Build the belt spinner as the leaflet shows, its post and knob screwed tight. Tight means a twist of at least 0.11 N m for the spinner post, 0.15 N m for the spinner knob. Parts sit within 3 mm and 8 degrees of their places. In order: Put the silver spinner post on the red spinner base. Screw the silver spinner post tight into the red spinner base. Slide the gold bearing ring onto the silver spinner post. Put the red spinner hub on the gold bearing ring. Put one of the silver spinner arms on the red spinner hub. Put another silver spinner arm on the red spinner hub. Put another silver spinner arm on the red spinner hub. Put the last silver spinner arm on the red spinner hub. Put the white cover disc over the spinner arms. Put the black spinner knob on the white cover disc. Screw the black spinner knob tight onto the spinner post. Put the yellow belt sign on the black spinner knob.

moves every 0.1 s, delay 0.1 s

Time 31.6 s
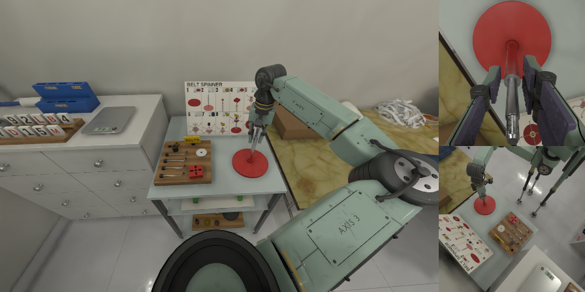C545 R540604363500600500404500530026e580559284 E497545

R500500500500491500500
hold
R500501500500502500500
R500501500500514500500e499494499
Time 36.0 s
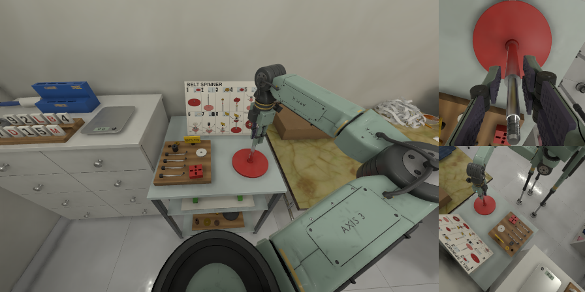C545 R539604363500600500547500412026e579553283 E497545

R500501500500440500500
R500500499500439500500
R500500499500441500500e501503500
R500500499500440500500e500499500
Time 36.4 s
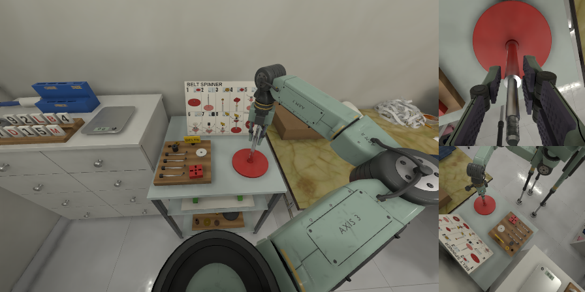C545 R539604363500600500598500478026e580558284 E497545

R501500500500441500500
R501500500500440500500e501504500
R500500500500441500500e500495497
R500500500500441500500
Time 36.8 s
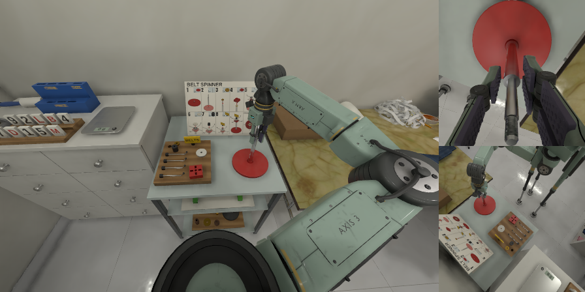C546 R540604363500600500581500559026e580559284 E497545

R501500500500441500500
R500501501500441500500e501502499
R500500501500441500500e499494499
R500499500500440500500
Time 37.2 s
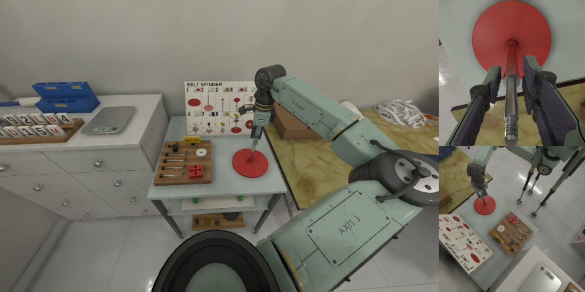C546 R540604363500600500509500600026e580559284 E497545

R501500500500441500500
R500501500500440500500e500498499
R500500500500441500500
R500499500500444500500
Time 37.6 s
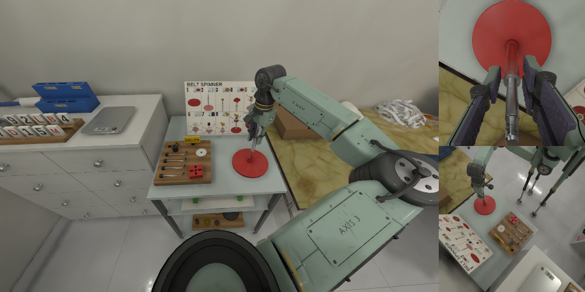C546 R540604363500600500431500572026e580559284 E497545

R500500501500455500500
R500501501500467500474
R500500500500481500500
R500500500500492500500
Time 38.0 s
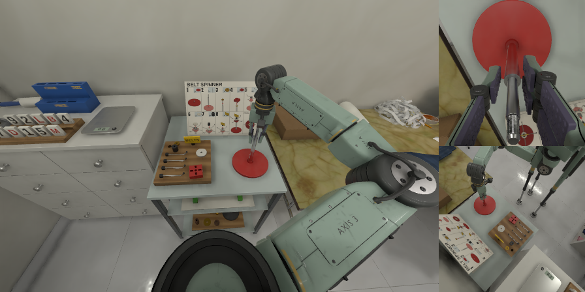C545 R540604364500600500402500522025e580561285 E497545

R500500500500498500500
R500500500500502500500
R500501500500513500500
R500501500500526500500e499492498
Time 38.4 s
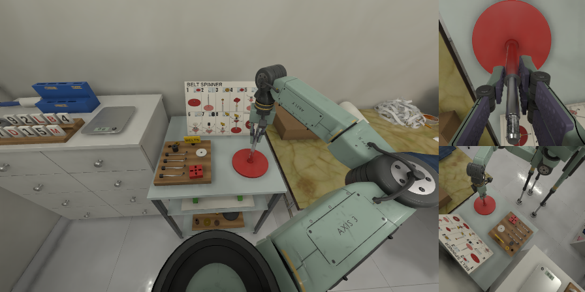C545 R540604364500600500402500520017e580562285 E497545

R500502500500541500500
R500502500500551500500
R500502500500556500500
R500502499500559500500
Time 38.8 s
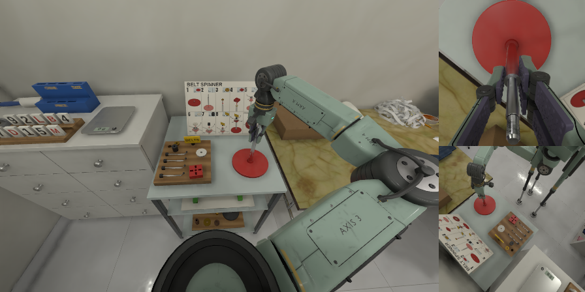C545 R540604364500600500431500573016e580558284 E497545

R500502499500559500500
R500502500499557500500
R499502500499559500500
R499502500500558500500
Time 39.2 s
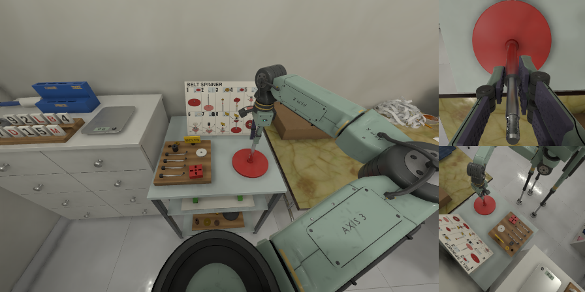C545 R540604363500600500507500600016e579553283 E497545

R499502500500558500500
R500502500500558500500e498493499
R500502500500557500500e500499500
R500502500500557500500
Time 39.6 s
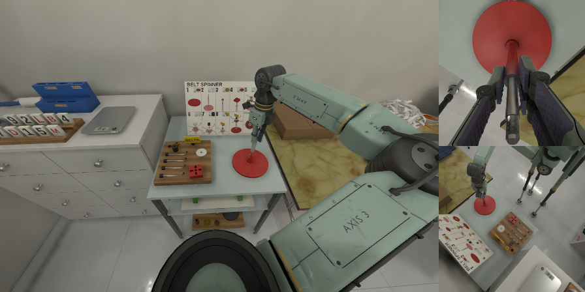C545 R540604363500600500579500562016e578548282 E497545

R499502501500559500500e500501501
R499502501500558500500e500502501
R500502501500559500500e500500500
R500502501500558500500e500501501
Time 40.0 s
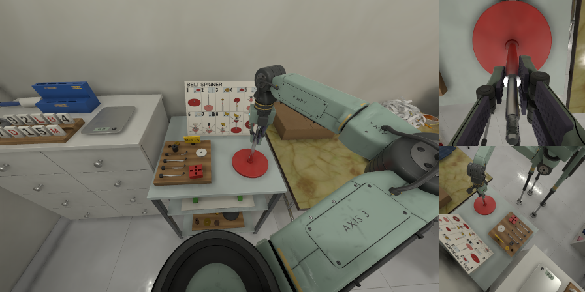C545 R539604363500600500599500484016e578547282 E497545

R500502501500558500500e500500500
R500502501500558500500e500502501
R500502501500559500500e500501501
R500502501500557500500e500501501
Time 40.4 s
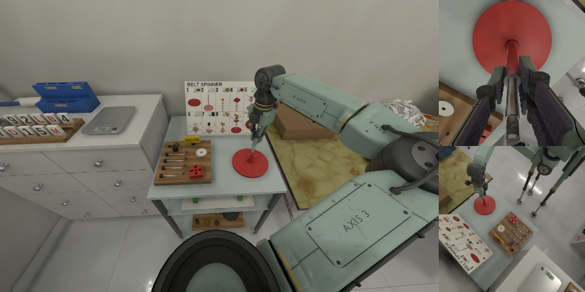C545 R539604363500600500555500416016e577547282 E497545

R500502501500558500500e502505501
R500502501500557500500
R500502501500545500500
R500502500500532500500
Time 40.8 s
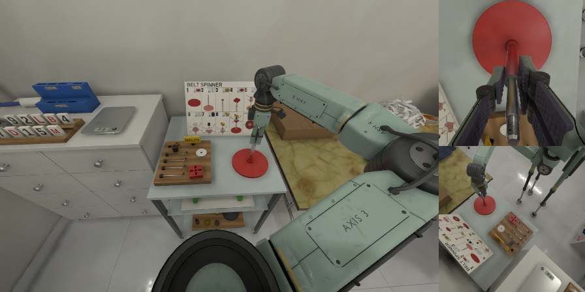C545 R539605364500600500478500402016e577548282 E497545

R500501500500517500500
hold
hold
hold
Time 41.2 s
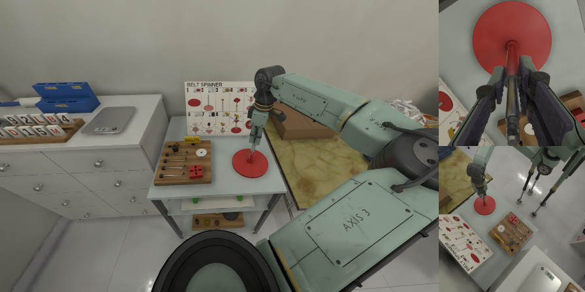C545 R540605363500600500459500409016e577545281 E497545

R500501501500506500500
R500501501500512500500e500501500
R500501501500514500500
R500501501500513500500
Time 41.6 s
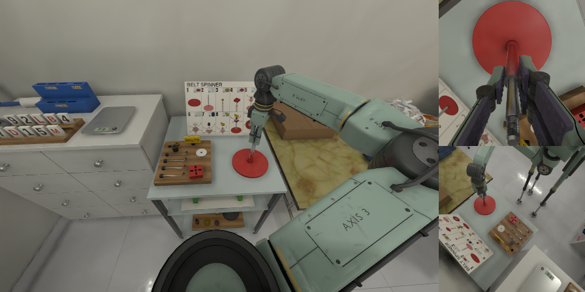C545 R540604364500600500450500414016e577544281 E497545

R500501500500509500500
hold
hold
R500501501501501500515
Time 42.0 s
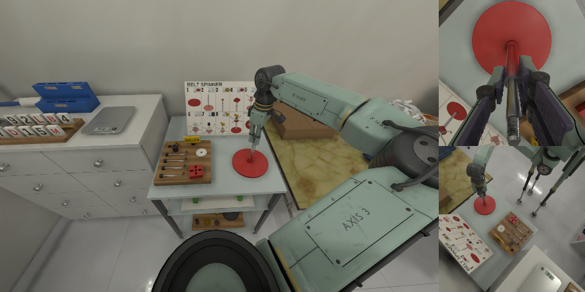C545 R540604363500600499442500419016e576544281 E497545

hold
hold
hold
hold
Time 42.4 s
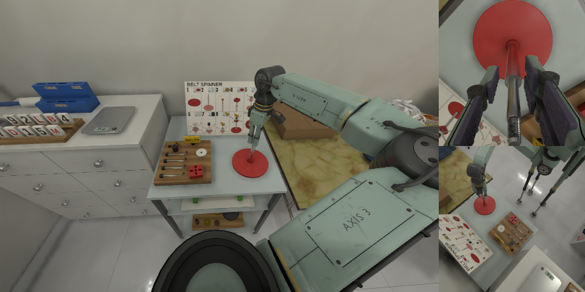C545 R540605364500600500441500419031e576544281 E497545

hold
R500492500
R500483500
R500472500e497493500
R500464500e498499503
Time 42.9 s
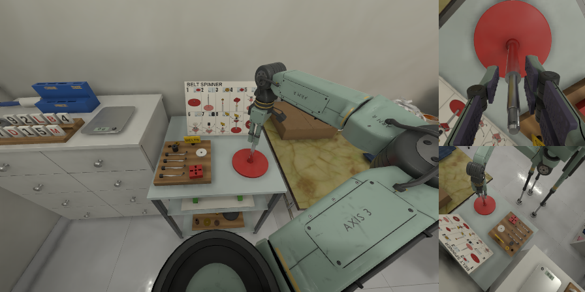C546 R540601364500600500441500419031e576543281 E497545

R499455500e496495504
R498448500499499500500
R491443502499492500500
R482443505500484500511
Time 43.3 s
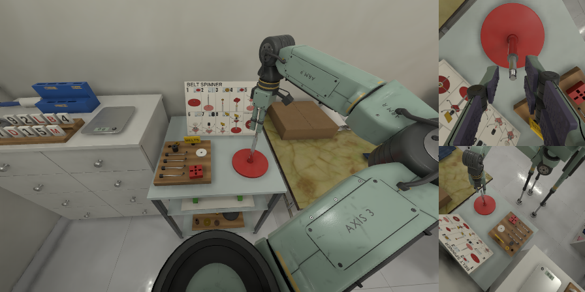C546 R539584364500600500442500419031e574539282 E497545

R466451510500477500500
R453462513500473500500
R441475516500467500500
R439487517500463499500
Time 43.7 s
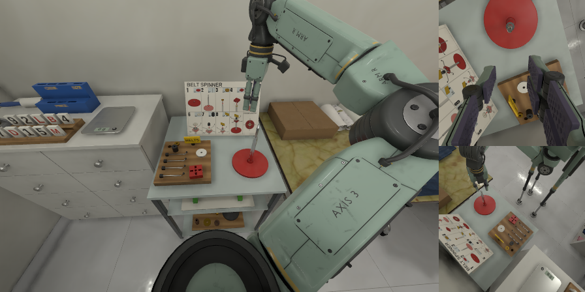C545 R527563367499600500468500405042e564532290 E497545

R437498518500459499500
R435505519500457500500
R437513518500455500500e465516539
R439519517501453501500
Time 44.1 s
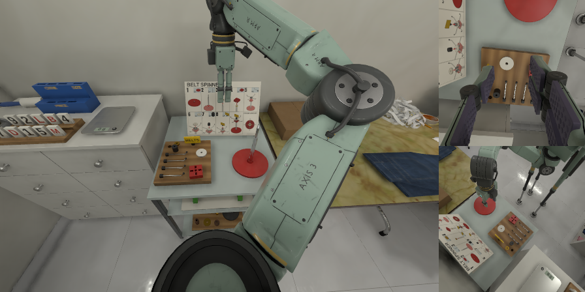C545 R501560374500600499524499403042e550532306 E497545

R441525517501452501500
R443529516501452501500
R445535515501452500500
R448541514501452500500
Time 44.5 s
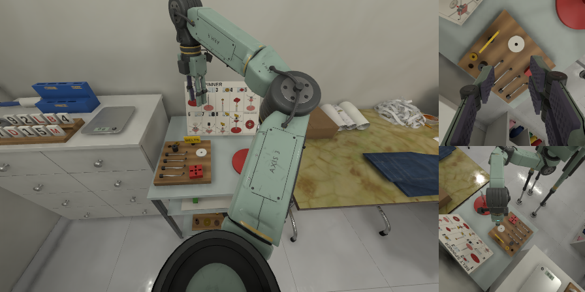C545 R476569381500600499580500440042e535540320 E497545

R453546514500453500500
R459550512500456501500
R463555511501459501500
R469558509501462501500
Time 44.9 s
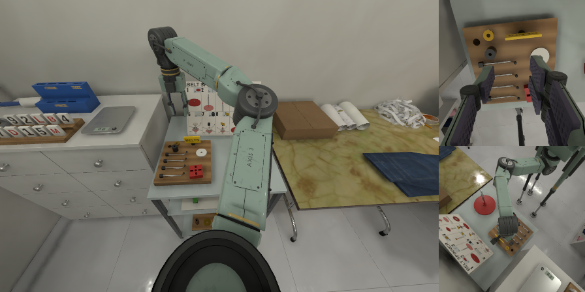C545 R456588387501600499600500503042e521551330 E497545

R475562507501465501500
R481564506501470501500
R489561504501476500500
R494552502501483500500
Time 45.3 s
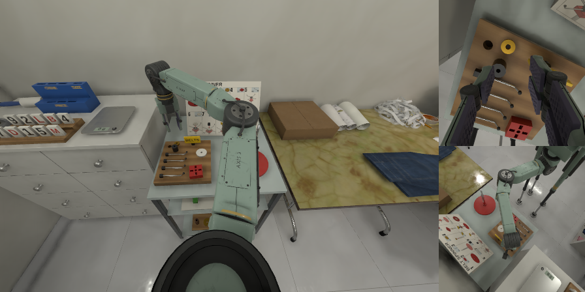C545 R445612390500600499586500550042e515564334 E497545

R498540501500490501500
R500527501500496501500
R501514500
hold
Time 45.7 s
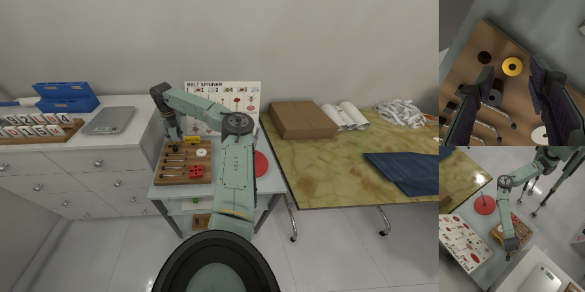C546 R443630390500600499576500565042e515573335 E497545

hold
hold
hold
R500504500
R500508500
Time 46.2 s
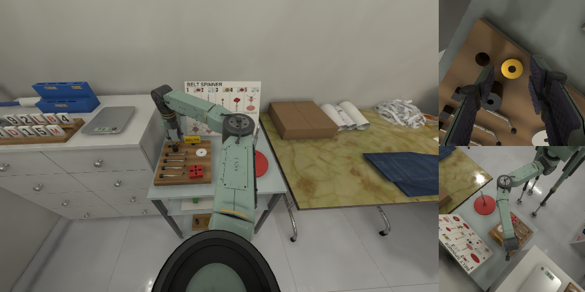C545 R444631390500600500577500564042e515573335 E497545

R500510500
R500508500
R500504500
R500502500
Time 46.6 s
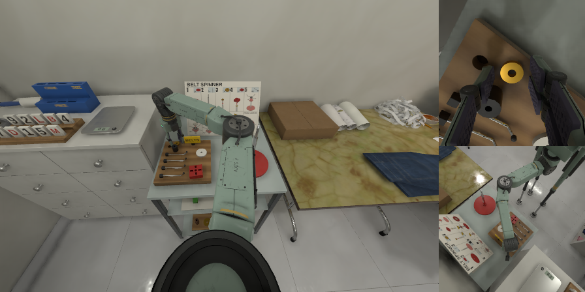C545 R444634390500600500577500564042e515575335 E497545

hold
R500500500500500500460
R500500500500500500460
R500500500500500500460
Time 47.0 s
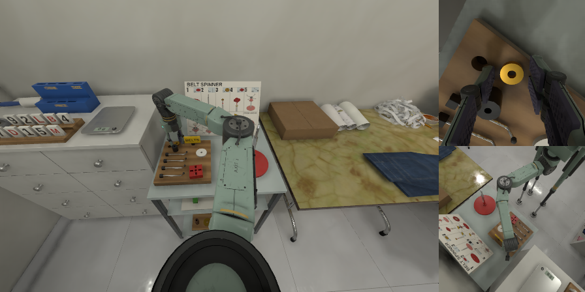C545 R444635390500600500577500564039e515575335 E497545

hold
hold
hold
hold
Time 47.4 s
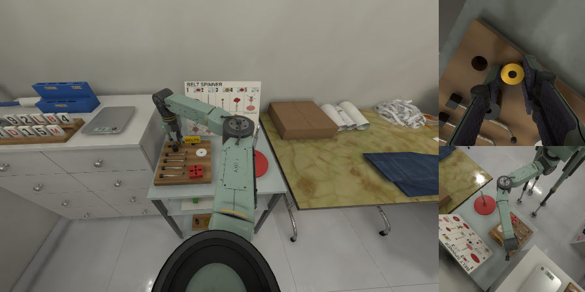C545 R444635390500600500577500564026e515575335 E497545

hold
hold
hold
R500489500
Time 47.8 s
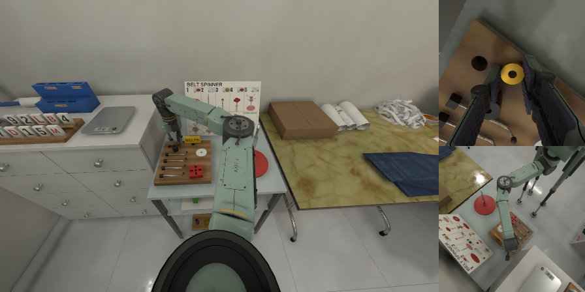C545 R444635390500600500577500564025e515575335 E497545

R502477500
R508461498500499500500
R516451496500498500500e512478496
R528445492500497500500e524478492
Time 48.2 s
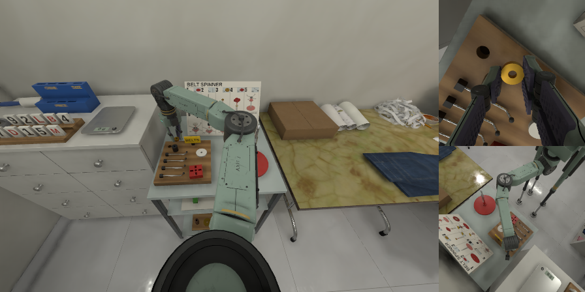C546 R446624390500600500576500565025e516571335 E497545

R539446489500497500500e530476490
R547451487499496500500e537476485
R551456486499496499500e539468479
R556460485499496499500e542469474
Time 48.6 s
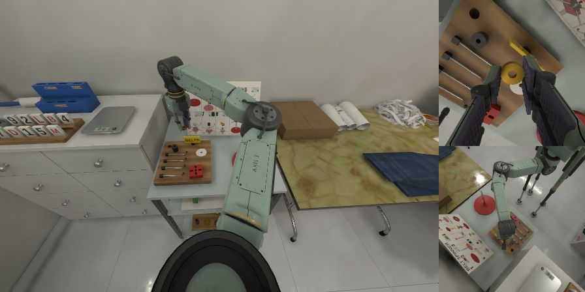C545 R462602385499600501573500569025e529561330 E497545

R557464484499495500500
R559468483499495500500
R561470483499495500500
R563473482499495499500
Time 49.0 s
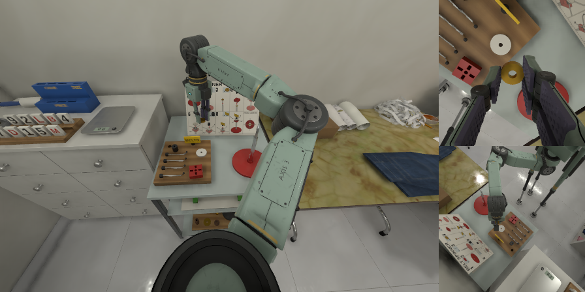C546 R486587378500600501568500573025e546551319 E497545

R563476482499495499500
R565478482499496499500e533483460
R564481483499496500500e530484459
R565484482499497500500
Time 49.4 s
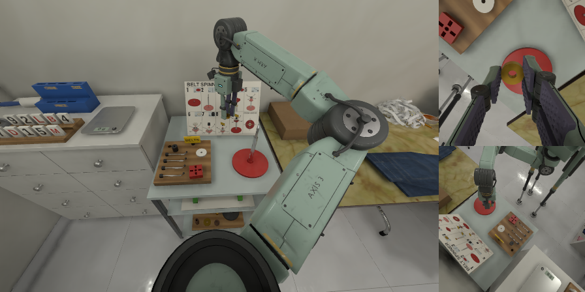C546 R512577371500600500563500578025e562547304 E497545

R562489483499497500500
R553496485
R540503489500499499500e514499476
R522510494e508494481
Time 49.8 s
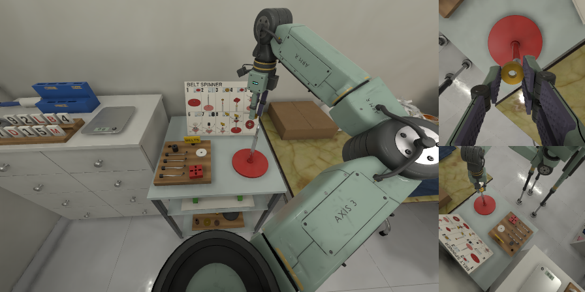C545 R535574364499600500560500580025e572545290 E497545

R509514498e504496489
R502511500
R500505500
hold
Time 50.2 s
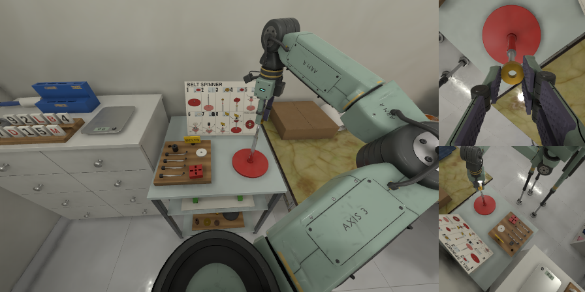C546 R540578363500600500560500580025e575544285 E497545

hold
R500505500
R500511500
R500515500
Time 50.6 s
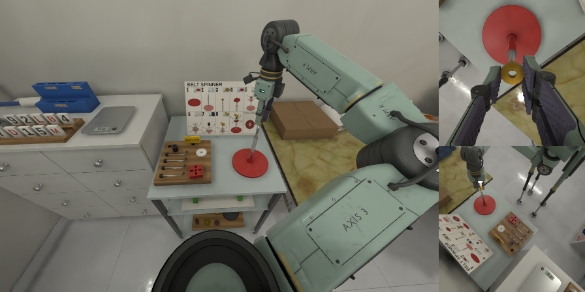C545 R539580363500600500560500580025e575545285 E497545

R500515500
R500513500
R500510500
hold
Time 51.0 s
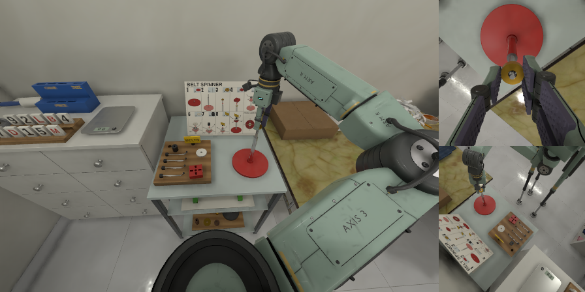C545 R539585363500600500560500580025e576547284 E497545

hold
hold
R500508500
R500517500
R500523500
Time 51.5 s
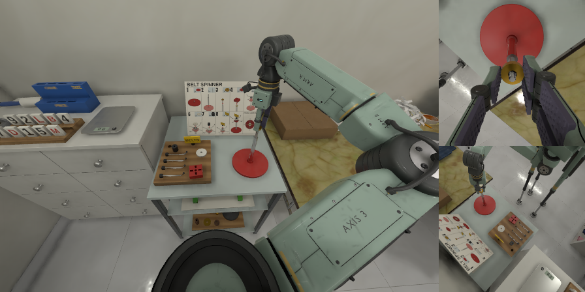C545 R539587363500600500560500580025e577549284 E497545

R500523500
R499519500
R500513500
R500506500
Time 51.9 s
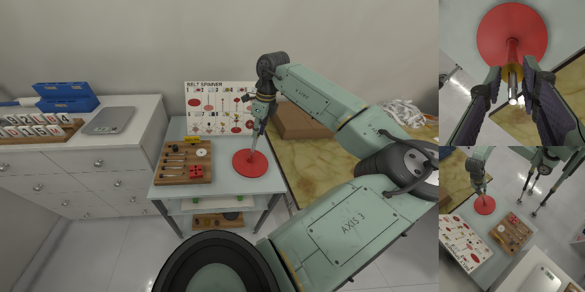C545 R539596363500600500560500580025e579553284 E497545

R500502500500500500514
hold
hold
hold
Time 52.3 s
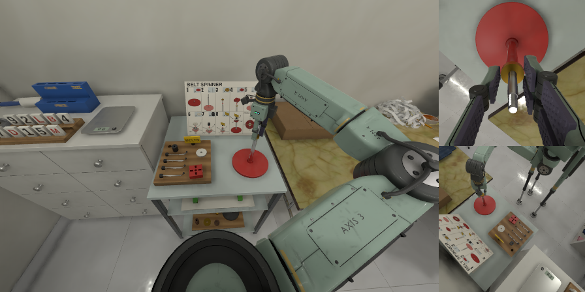C545 R539598363500600500560500580031e579554284 E497545

hold
hold
R500489500
R500477500
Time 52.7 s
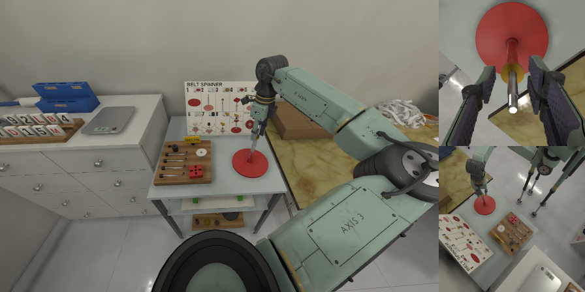C545 R539598363500600500560500580039e579554284 E497545

R500461500
R498452499500499500500
R492455497500497500500
R482466495500495500500
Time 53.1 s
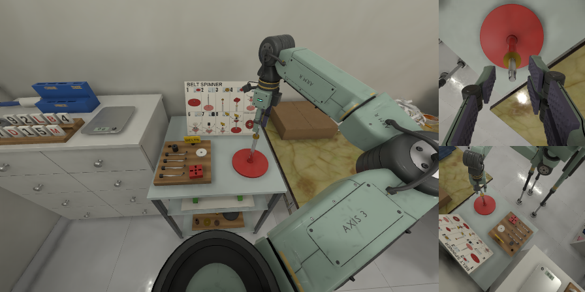C545 R539583363500600500560500580039e576547284 E497545

R467487491500492500500
R453506486500489500534
R445524483499484500500
R444533484499481500500
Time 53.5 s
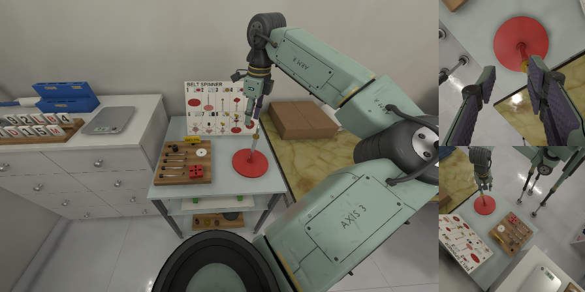C545 R526576359500600501550499586040e573543287 E497545

R446540484500479501500
R447543484500478501500
R448545484500478501500
R448547485500478501500
